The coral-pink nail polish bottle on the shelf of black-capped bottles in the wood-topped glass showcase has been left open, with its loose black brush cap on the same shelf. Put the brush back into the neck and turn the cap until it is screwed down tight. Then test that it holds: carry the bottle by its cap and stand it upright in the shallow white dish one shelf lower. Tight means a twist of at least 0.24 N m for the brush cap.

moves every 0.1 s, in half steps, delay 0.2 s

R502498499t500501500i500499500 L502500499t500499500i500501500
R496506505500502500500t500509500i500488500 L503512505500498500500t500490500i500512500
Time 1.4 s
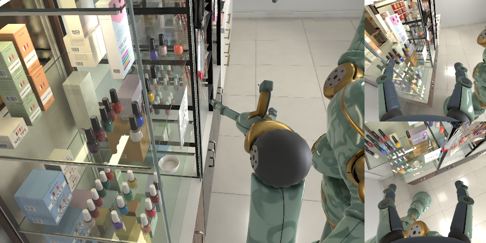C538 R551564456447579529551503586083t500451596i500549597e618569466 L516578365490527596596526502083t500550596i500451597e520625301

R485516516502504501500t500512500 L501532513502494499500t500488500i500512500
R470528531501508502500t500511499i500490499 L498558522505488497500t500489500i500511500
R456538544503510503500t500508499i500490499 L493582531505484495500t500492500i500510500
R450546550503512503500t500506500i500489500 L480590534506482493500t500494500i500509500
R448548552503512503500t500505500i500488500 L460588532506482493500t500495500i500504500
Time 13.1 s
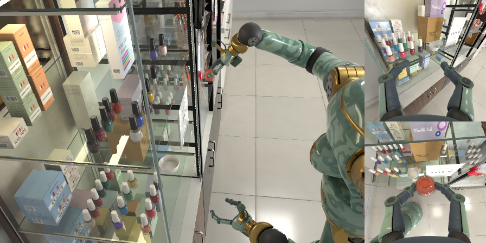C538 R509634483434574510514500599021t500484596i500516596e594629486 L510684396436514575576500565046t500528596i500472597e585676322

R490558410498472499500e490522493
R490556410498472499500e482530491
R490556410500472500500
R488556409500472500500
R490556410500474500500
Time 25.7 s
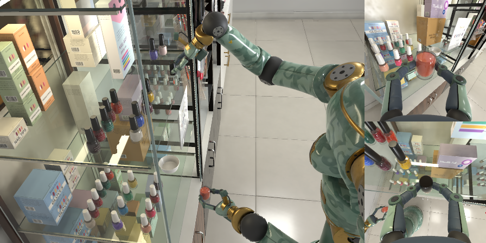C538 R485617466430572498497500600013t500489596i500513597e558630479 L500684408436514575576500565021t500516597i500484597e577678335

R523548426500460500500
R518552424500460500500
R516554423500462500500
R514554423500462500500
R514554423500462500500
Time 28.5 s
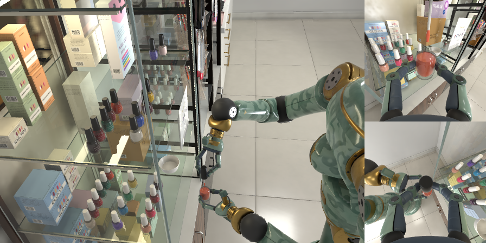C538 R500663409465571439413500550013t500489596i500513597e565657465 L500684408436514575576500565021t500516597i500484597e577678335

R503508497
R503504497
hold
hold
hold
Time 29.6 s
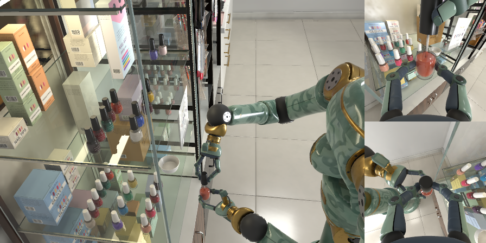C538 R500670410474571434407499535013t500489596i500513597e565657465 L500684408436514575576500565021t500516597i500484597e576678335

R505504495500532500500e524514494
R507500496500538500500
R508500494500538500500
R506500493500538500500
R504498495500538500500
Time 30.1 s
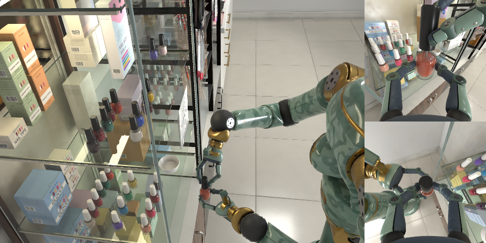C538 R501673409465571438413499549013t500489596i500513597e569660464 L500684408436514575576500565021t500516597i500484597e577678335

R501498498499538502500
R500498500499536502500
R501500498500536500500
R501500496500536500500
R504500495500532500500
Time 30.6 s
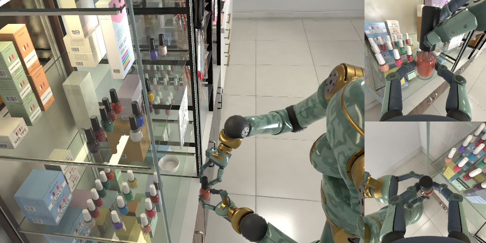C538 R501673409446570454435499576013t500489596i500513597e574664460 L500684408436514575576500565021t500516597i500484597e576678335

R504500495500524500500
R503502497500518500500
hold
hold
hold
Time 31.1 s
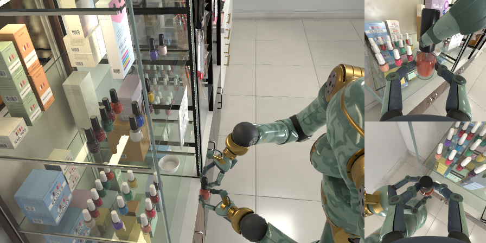C538 R500674409436570469457500590013t500489596i500513597e576668454 L500684408436514575576500565021t500516597i500484597e576678335

R502500499
R503502497
hold
hold
hold
Lt500476488i500532481
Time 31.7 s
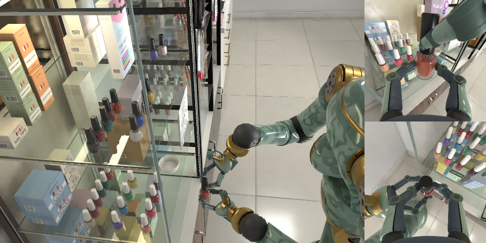C538 R501674409435570470457500590013t500489596i500513597e576669454 L500684408436514575576500565021t500516597i500484597e576678335

Lt500468477i500540464
Lt500467476i500541462
Li500541461
hold
Li500541460
Rt500510495i500485494
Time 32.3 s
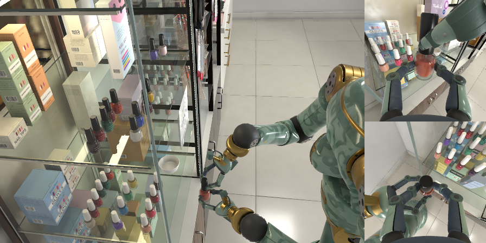C538 R501674409436570470457500590013t500489596i500513597e576669454 L500684408436514575576500565020t500515596i500484597e576678335

Rt500504499i500495499
Rt500499500i500501500
Rt500497500i500503500
Rt500495500i500505500
Rt500491500i500507500
Rt500493500i500504500
Rt500497500i500501500
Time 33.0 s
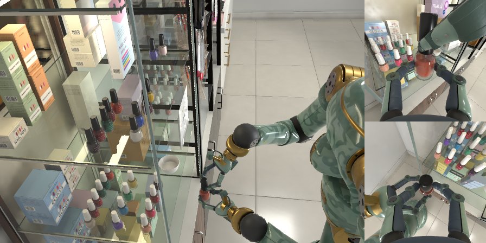C538 R501674409436570470457500590020t500486597i500516597e576669454 L500684408436514575576500565020t500514596i500484597e576678335

R501498498502500499500e497504495
R501498498507496491500e482500497
R501498498511490484500
R499500498516486480500
R499500498519484476500
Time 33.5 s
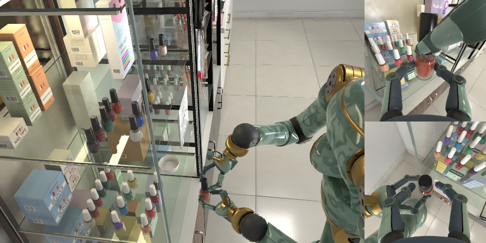C538 R500674409438573471456499590029t500480597i500520597e575669454 L500684408436514575576500565020t500514596i500484597e576678335

R499498498520482474500
R501498498520482474500
R501500496520482474500
R499500496520484474500e445468503
R499498498520484474500e444458507
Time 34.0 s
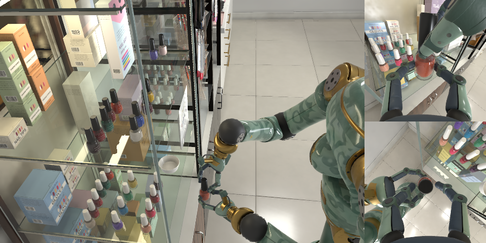C538 R500675409459588477443495582029t500480597i500520597e562664454 L500684408436514575576500565020t500514596i500484597e576678335

R498498499520484474500e447458504
R499500498520482474500e451460498
R499500496520482474500e454462495 Lt500469478
R501500496517486476500e459462492
R501500498516484482500e466464496
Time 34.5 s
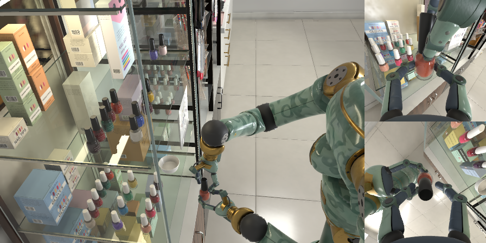C538 R500675409485598490429496571029t500480597i500520597e549654454 L500684408436514575576500565020t500514596i500484597e577678335

R501498498509466490500e473458509
R502498499503446497500e477452521
R502498501502426499500
R502498499500412500500
R503500497500404500500
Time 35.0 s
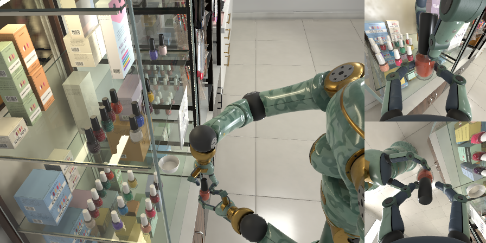C538 R499676409499600500412499548029t500480597i500520597e540643456 L500684408436514575576500565020t500514596i500484597e577678335

R502500499500406500500
R502498499500418500500
R502498499502434501500
R502498499502462501500
R502498499500486500500
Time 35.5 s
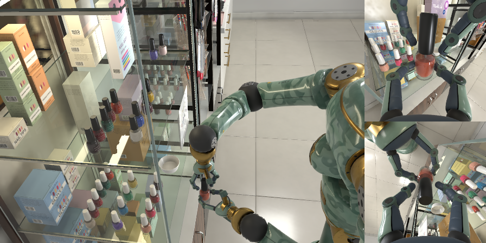C538 R499676409499600500405499468029t500480597i500520597e538638458 L500684408436514575576500565020t500514596i500484597e577679335

hold
hold
R502498499498500499500t500506500i500494500
R502500499
Rt500506500i500494500
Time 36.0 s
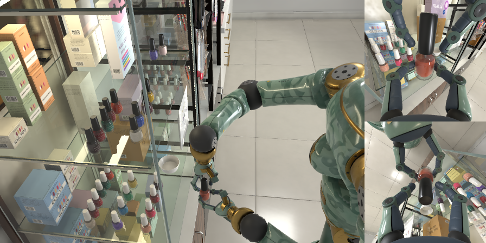C538 R499676409499600500412499452029t500480597i500520597e538637458 L500684408436514575576500565020t500514596i500484597e577679335

Rt500506500i500494500
R502498499t500506500i500499500
R502498499498506499500t500506498i500491497
R502498499498528499500t500510495i500483493
R502498499500556500500t500514492i500477488
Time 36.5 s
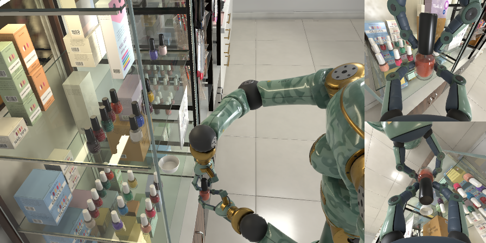C538 R500676409500600499412499453017t500488598i500515598e538637459 L500684408436514575576500565020t500514596i500484597e577679335

R502498499500580500500i500478489
R502498499500596500500t500514493
R502498499501604498500e505522489
R502500499501606498500t500514494
R502500499500604500500e504510495
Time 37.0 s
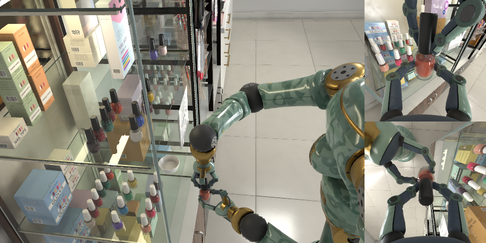C538 R500676409500600499401500516013t500489596i500513597e539639458 L500684408436514575576500565020t500514596i500484597e577679335

R502498499500604500500
R502498499498606499500e501502498
R502498499498606499500e498494501
R502498499501604498500
R502498499501604498500e496498499
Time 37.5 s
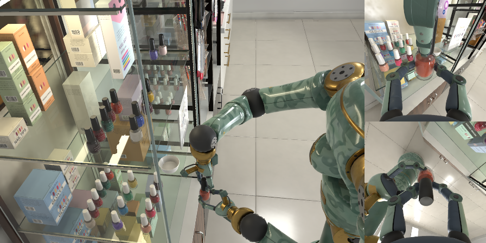C538 R500676409499600498458501591013t500488596i500513597e540643457 L500684408436514575576500565020t500514596i500484597e577678335

R502498499501606498500t500510496i500485494
R502498499500606500500t500507498i500490497e501504498
R502500499498604499500e500498500
R502500499498604499500t500508497
R502498499501606498500e498496499
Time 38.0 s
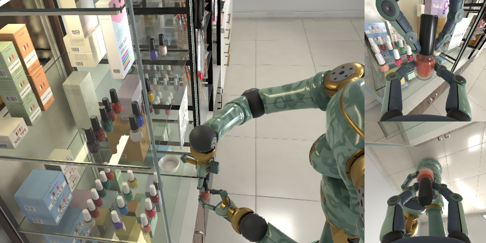C538 R500676408499600499551501586014t500488597i500513597e540643456 L500684408436514575576500565020t500515596i500484597e577678335

R502498499501606498500
R502498501501606498500e498498499
R502500499499604498500e498498499
R502500499500604500500
R502500499500606500500e500502500
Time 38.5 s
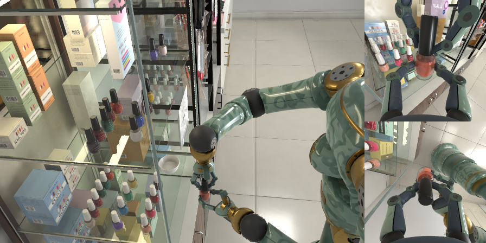C538 R499676409500600499600500507014t500488597i500513597e540643456 L500684408436514575576500565020t500515596i500484597e577678335

R502498499501606498500
R502498499499606498500e498498499
R502500499498604499500
R502500499500602500500e501502498
R504498499501590498500e498494501
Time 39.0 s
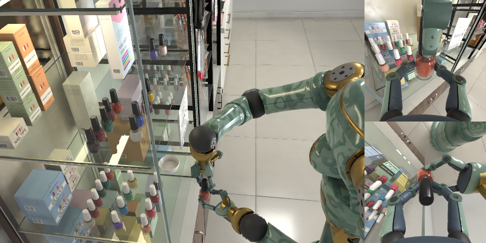C538 R499676408500600499562499421014t500488597i500513597e540643456 L500684408436514575576500565020t500514596i500484597e577678335

R502498499501572498500 Lt500469479i500541459
R502500499500542500500
hold
hold
R502498499500500500500
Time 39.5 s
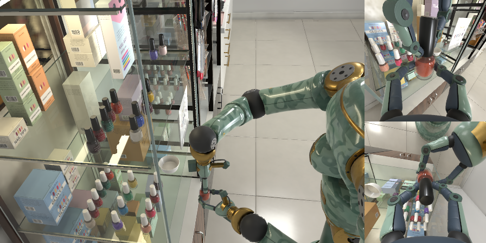C538 R499676408499600499504499400014t500488597i500513597e540643456 L500684408436514575576500565020t500515596i500484597e577678335

Rt500505498i500492497
Rt500502499i500497499
Rt500499500i500501500
Rt500497500i500503500
Rt500495500i500505500
Rt500493500i500506500
Rt500495500i500504500
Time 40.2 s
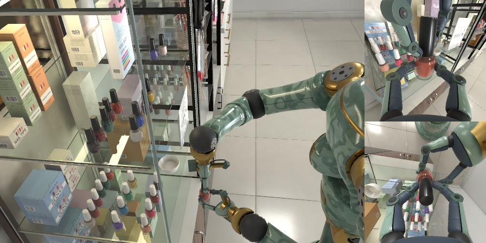C538 R500676408499600499504499400019t500485597i500515597e540643456 L500684408436514575576500565020t500515596i500484597e577678335

Rt500498500
R502498499500496500500
R502498499500472500500
R502498499499442502500i500499500
R502498501499418502500
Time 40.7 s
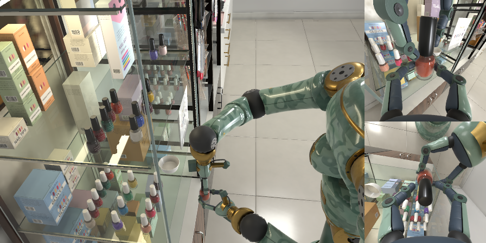C538 R500676408500600499508499400029t500480597i500520597e540643456 L500684408436514575576500565020t500515596i500484597e577678335

R502498499501402502500
R502500499501394502500
R502498499502392501500
R502498499502392501500
R502498499499396502500
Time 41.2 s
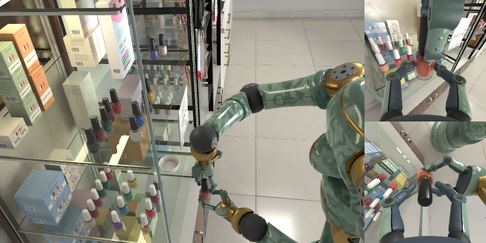C538 R500676409499600499579500439028t500480597i500519597e539639458 L500684408436514575576500565020t500515596i500484597e577678335

R502498499499408502500
R502498499502426501500
R501498498500458500500
R502500499500486500500
R502500499
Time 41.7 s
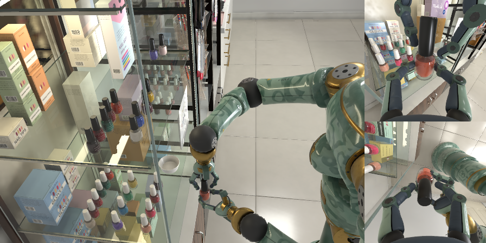C538 R500676409500600499599500515028t500480597i500519597e538635459 L500684408436514575576500565020t500515596i500484597e577678335

hold
Rt500506500i500494500
R503498497502500501500
R501496496t500506500i500493500
R501496496502500501500t500506499i500493499
Rt500503499i500497499
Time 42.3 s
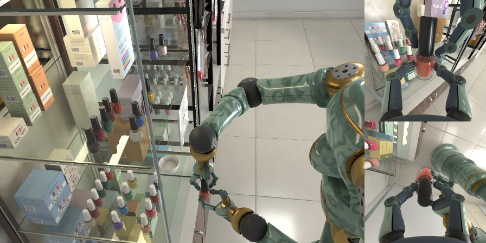C538 R500676409500600499598500518020t500484597i500515597e538635459 L500684408436514575576500565020t500515596i500484597e577678335

Rt500514494i500478489
R502498499500502500500t500525484i500464472
R502498499500518500500t500531475i500460458
R502498499500536500500i500461460
R502498499499552502500i500461460
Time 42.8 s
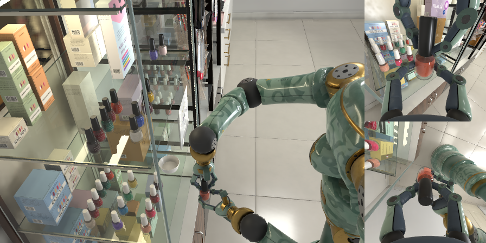C538 R499676408500600500598500517013t500488596i500512597e537635459 L500684408436514575576500565020t500514596i500484597e577678335

R502498499499562502500t500529477i500461459
R502498499500568500500t500528478
R502498499500568500500
R502498499500568500500
R502496499500566500500
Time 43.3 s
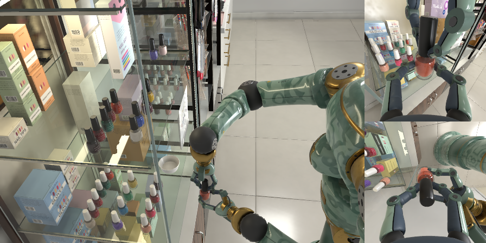C538 R499676408499600500595501469012t500490595i500512596e538637458 L500684408436514575576500565020t500514596i500484597e577678335

R502498499500558500500
R502498499500546500500
R502496499500526500500
hold
hold
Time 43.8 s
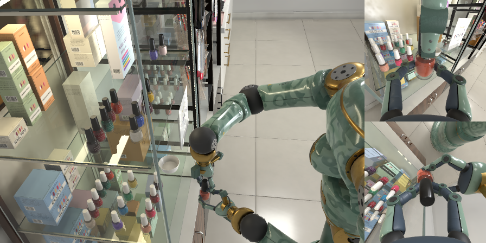C538 R499677408500600500565501424012t500490595i500512596e539640457 L500684408436514575576500565020t500515596i500484597e577678335

R501498498500524500500
R501498498500546500500
R502498499499556502500
R502496499499552502500
R502496499500534500500 Lt500470480i500541458
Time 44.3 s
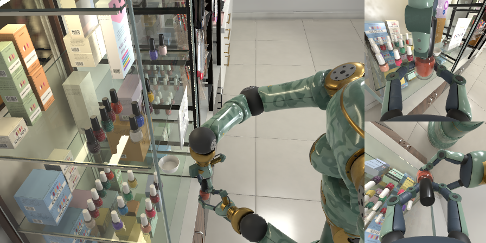C538 R499677408500600500548500412011t500490595i500512596e539641456 L500684408436514575576500565020t500514596i500484597e576678335

hold
hold
R502498499500518500500
R502498499500534500500
R502496499500540500500 Lt500471482
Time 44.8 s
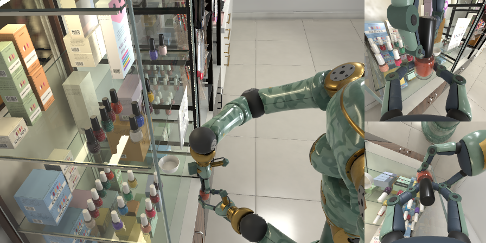C538 R499677408500600500525500403011t500490595i500512596e540643456 L500684408436514576577500564020t500514595i500483597e576678335

R502496501500538500500e498500499
R502498499500524500500
R502496499502510501500
hold
hold
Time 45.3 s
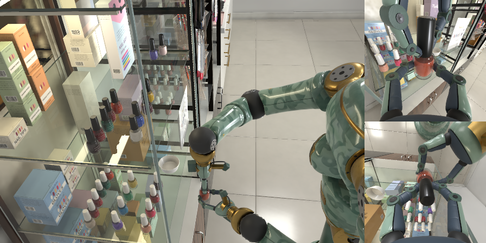C538 R499677408500600500497500400012t500490595i500512596e540643455 L500684408437514576577500564020t500513595i500483597e576678334

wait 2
Lt500472483i500542456
R502496501
hold
Rt500528479
hold
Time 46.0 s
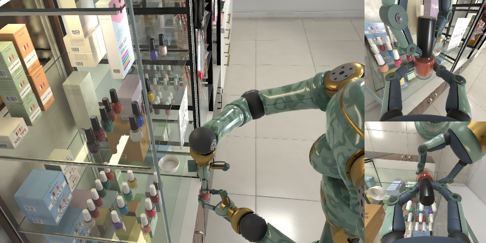C538 R499676408500600501497501400012t500490595i500512596e540643455 L500684408437514576577500564020t500513595i500483597e576678334

hold
Rt500516492i500473484
Rt500500499i500499500
Rt500498500i500502500
R502496499t500497500i500504500
Rt500494500i500507499 Li500541455
Rt500493500i500507499 Lt500470481i500540457
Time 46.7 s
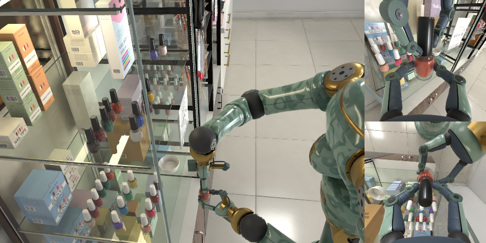C538 R499676408500600501496501400017t500486595i500514597e540643455 L500684408436514576576500564020t500514595i500484597e576678335

Rt500495501i500504500 Lt500468479i500539460
Rt500498501 Lt500467478i500538462
hold
Ri500499500
R502500499500484500500
R502500499500458500500
R502498499500430500500
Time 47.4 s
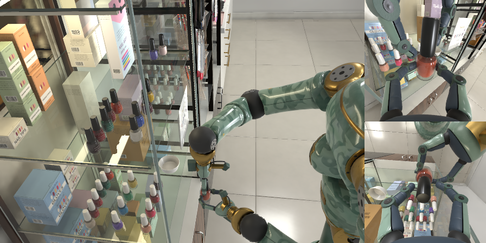C538 R499676408500600501496501400030t500480596i500520597e540643455 L500684408436514575576500565020t500516597i500486594e577678335

R502498499500408500500
R502498499500396500500
R502498499500392500500 Li500538463
R502498499500392500500
R502500499502392501500
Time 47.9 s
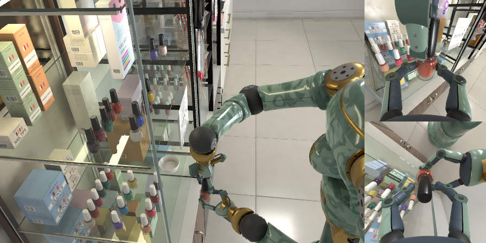C538 R499676408499600500559501419030t500480596i500520597e539640457 L500684408436514575576500565020t500516597i500486594e577678335

R502498499502392501500
R502498499500392500500
R502498499500392500500
R502498499500392500500
R502498499502392501500 Lt500467477i500539464
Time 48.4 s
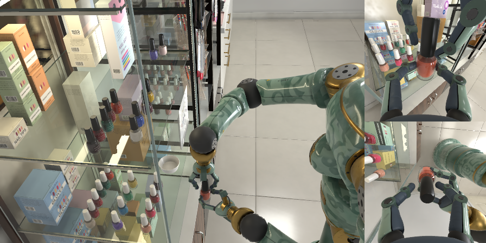C538 R499676408499600500600501506030t500480596i500520597e537635459 L500684408436514575576500565020t500516597i500486594e577678335

R502500499502392501500
R502498499500392500500
R502498499501392498500
R502498499502392501500
R502498499502392501500
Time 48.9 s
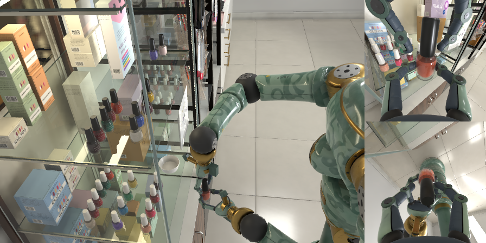C538 R499676408499600500549501587030t500480596i500520597e536631460 L500684408436514575576500565020t500516597i500486595e577678335

R502498499500400500500
R502500499500416500500
R502498501498440506500
R504496499492468512500
R506494502486488519500
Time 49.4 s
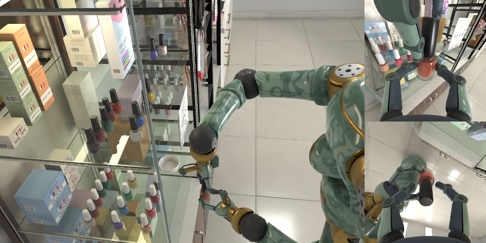C538 R499676408499600500460500592030t500480596i500520597e535628460 L500684408436514575576500565020t500516596i500486595e577678335

R506494502482494526500
R504494501480492527500
R504496501480492527500
R504494501482492528500 Lt500467476i500539465
R504494499482492528500
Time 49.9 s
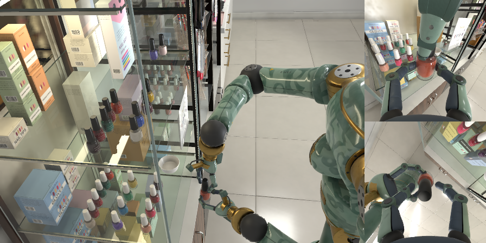C538 R500675409482597486445501583030t500480596i500520597e542629467 L500684408436514575576500565020t500516596i500486595e577678335

R504494499480492527500
R504496499480492527500
R506496502482492526500
R504494501485494523500
R504496499489496516500
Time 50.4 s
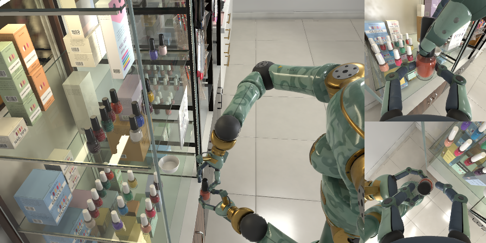C538 R500674409460585467438501579029t500480596i500520597e552631475 L500684408436514575576500565020t500516596i500485595e577678335

R503498497493498509500
hold
hold
hold
hold
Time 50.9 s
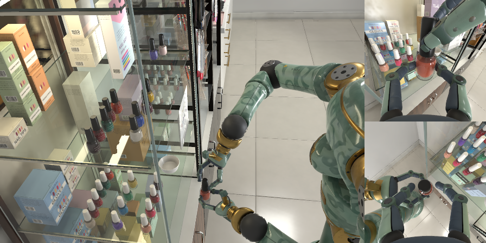C538 R500673409451576458435500576029t500480596i500520597e558633478 L500684408436514575576500565020t500516596i500485595e577678335

hold
R501500496
R501502496
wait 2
Li500540466
Rt500505500i500495500
R504498499
R506498500t500505500i500495500
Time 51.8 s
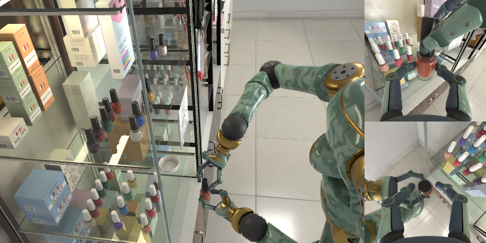C538 R500674409451576458435500576029t500480596i500520597e557633477 L500684408436514575576500565020t500516596i500485595e577678335

Rt500505500i500495500 Li500541463
Rt500505500i500495500
Rt500505500i500495500
Rt500502499i500498499
Rt500507497i500489496
